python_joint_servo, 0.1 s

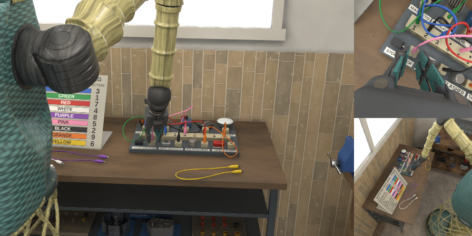R joints 121 16 0 115 -28 21 -9, 719 -274 73, 46 20 -87, 38 -92 -1, 26. Torso joints 842. Base. Camera -932 -658 775, 92 16 -35, 18 -98 2
arm.servo_j([2.109, 0.285, 0.004, 2.001, -0.494, 0.366, -0.163])
arm.gripper.move(0.026)
torso.move(0.842)
base.move(0.000, 0.000, 0.000)

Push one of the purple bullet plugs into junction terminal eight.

arm.servo_j([2.192, 0.254, 0.003, 2.034, -0.541, 0.219, -0.185])
base.move(0.000, 0.000, 0.001)
